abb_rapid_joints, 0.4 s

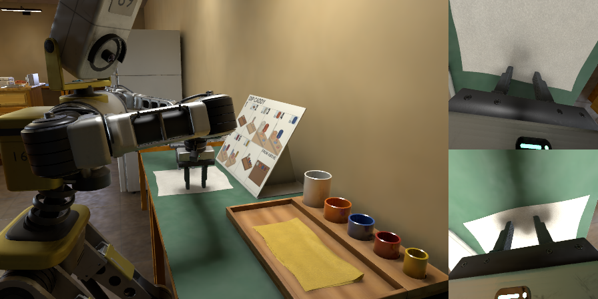R joints 96 -16 -102 85 98 -71 2, 297 183 18, -2 10 -99, -99 -14 1, 41. L joints 89 102 -97 131 -90 80 -54, 270 374 19, 1 -10 -99, -99 -13 0, 41. Torso joints 306. Base. Camera 261 -785 399, 13 96 -27, 99 -13 0
T_ROB_R: MoveAbsJ [96.5,-16.3,-101.8,84.8,97.7,-71.0,1.8], vmax, fine, tool0;
T_ROB_R: g_MoveTo 41.0;
T_ROB_L: MoveAbsJ [88.8,101.9,-96.6,131.0,-90.2,80.4,-53.8], vmax, fine, tool0;
T_ROB_L: g_MoveTo 41.1;
Set_torso [306.1];
Set_base [0.0,0.0,0.0];

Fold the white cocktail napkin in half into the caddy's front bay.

T_ROB_R: MoveAbsJ [95.7,-16.5,-102.5,84.6,96.9,-70.4,2.0], vmax, fine, tool0;
T_ROB_R: g_MoveTo 31.0;
T_ROB_L: MoveAbsJ [87.8,101.7,-97.5,130.7,-91.3,78.8,-53.6], vmax, fine, tool0;
T_ROB_L: g_MoveTo 31.1;
